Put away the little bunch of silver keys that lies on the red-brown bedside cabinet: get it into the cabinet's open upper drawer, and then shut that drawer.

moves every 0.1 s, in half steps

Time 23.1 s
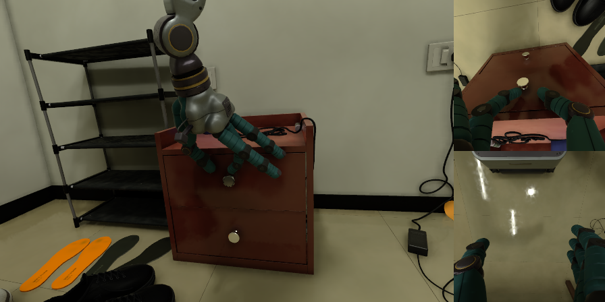C513 R563475211500600500525500597202t500381732i537616735m500616735r463616735e514295173 L489547414517591538408500540038t500535732i537335706m500468735r463336707e505363359

hold
L503494508
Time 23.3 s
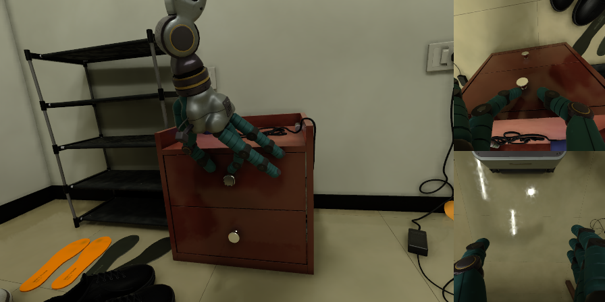C513 R563475211500600500525500597202t500381732i537616735m500616735r463616735e514295173 L489547415516591538408500539037t500534732i537335706m500468735r463336707e505362359

hold
hold
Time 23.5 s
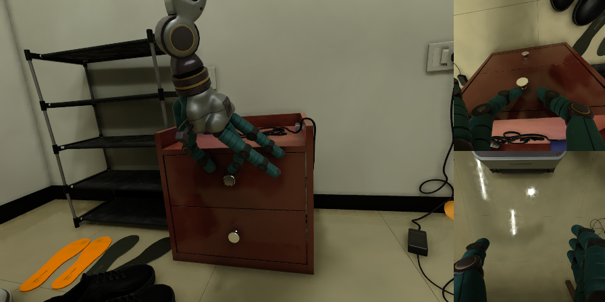C513 R563475211500600500525500597202t500381732i537616735m500616735r463616735e514295173 L489547415516591538408500539037t500534732i537335706m500468735r463336707e505363359

L500494494t500504501
L497490480
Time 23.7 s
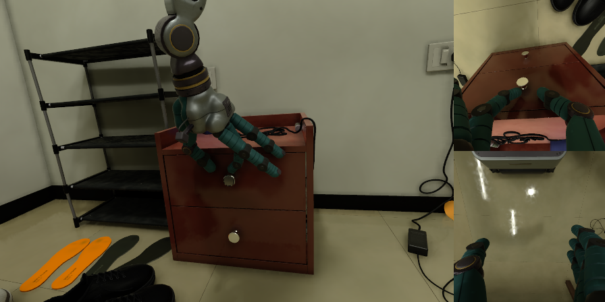C513 R563475211500600500525500597202t500381732i537616735m500616735r463616735e514295173 L489547415517591538408501539038t500534732i537335706m500468735r463336707e505363359

L491484458t500503501e518496482
L487474442t500499500
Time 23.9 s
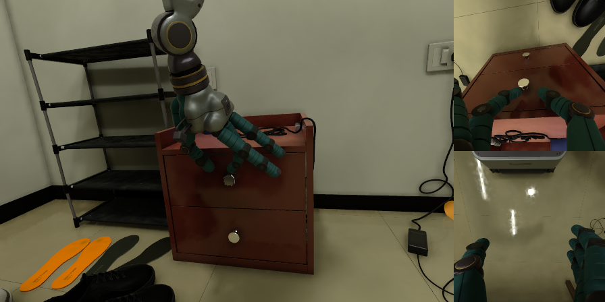C513 R563475211500600500524500597202t500381732i537616735m500616735r463616735e514295173 L488545411517591538408501540040t500537732i537335706m500468735r463336707e507362358

L484458439
L484444439t500498499
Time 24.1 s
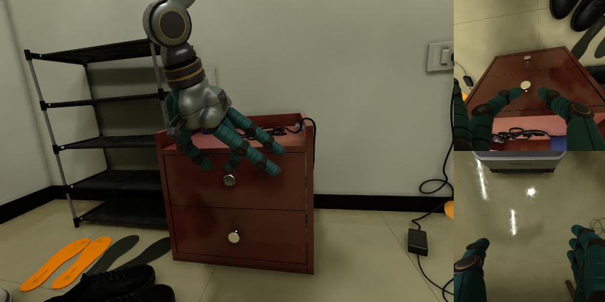C513 R563475211500600500524500597202t500381732i537616735m500616735r463616735e514295173 L487543406517591538408501540040t500537733i537335706m500468735r463336707e510359355

L486442446
L490448456
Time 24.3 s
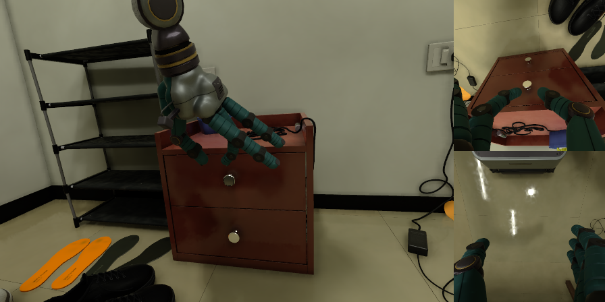C513 R563475211500600500525500597202t500381732i537616735m500616735r463616735e514295173 L485536400518591539408501540039t500535732i537335706m500468735r463336707e513354353

L491460469
L494472480
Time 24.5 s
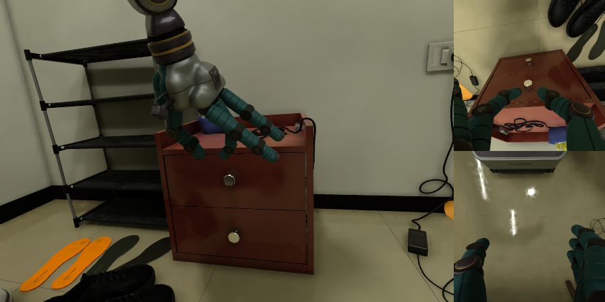C513 R563475211500600500525500597202t500381732i537616735m500616735r463616735e514295173 L484531396517590539408501540038t500535732i537335706m500468735r463336707e515351352

L496486487
L499494493
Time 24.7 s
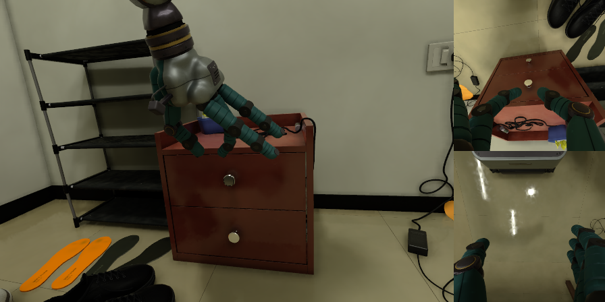C513 R563475211500600500525500597202t500381732i537616735m500616735r463616735e514295173 L484529394517591539408500540038t500535732i537335706m500468735r463336707e516350351

hold
hold
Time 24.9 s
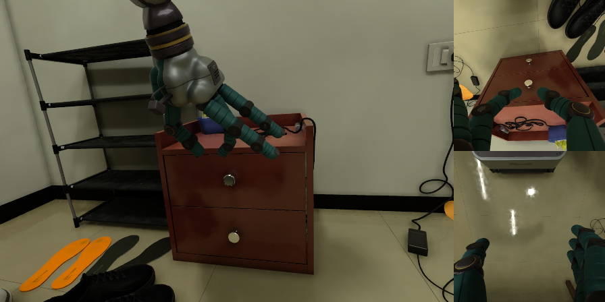C513 R563475211500600500525500597202t500381732i537616735m500616735r463616735e514295173 L484529394517591539408500540038t500535732i537335706m500468735r463336707e516350351

hold
hold
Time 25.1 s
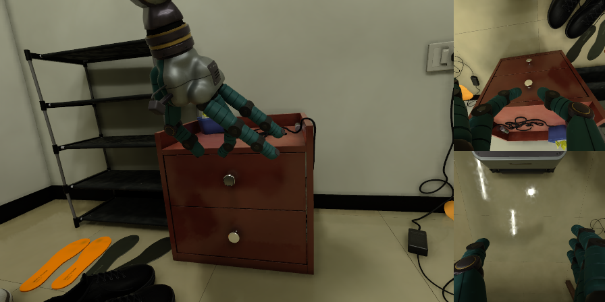C513 R563475211500600500525500597202t500381732i537616735m500616735r463616735e514295173 L484529394517591539408500540038t500535732i537335706m500468735r463336707e516350351

hold
hold
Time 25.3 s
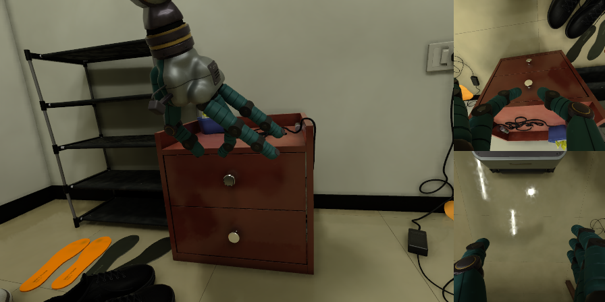C513 R563475211500600500525500597202t500381732i537616735m500616735r463616735e514295173 L484529394517591539408500540038t500535732i537335706m500468735r463336707e516350351

hold
hold
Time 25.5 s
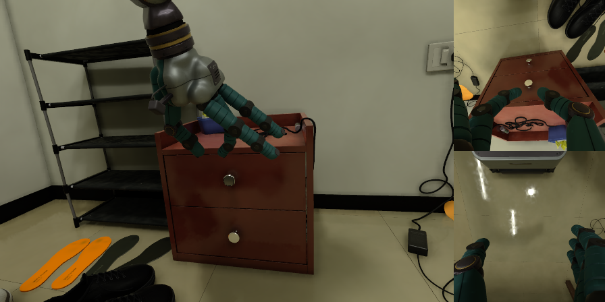C513 R563475211500600500525500597202t500381732i537616735m500616735r463616735e514295173 L484529394517591539408500540038t500535732i537335706m500468735r463336707e516350351

hold
hold
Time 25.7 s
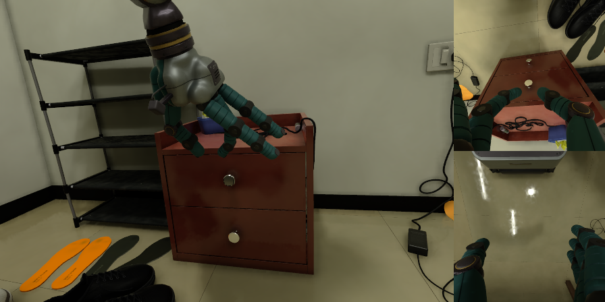C513 R563475211500600500525500597202t500381732i537616735m500616735r463616735e514295173 L484529394517591539408500540038t500535732i537335706m500468735r463336707e516350351

done
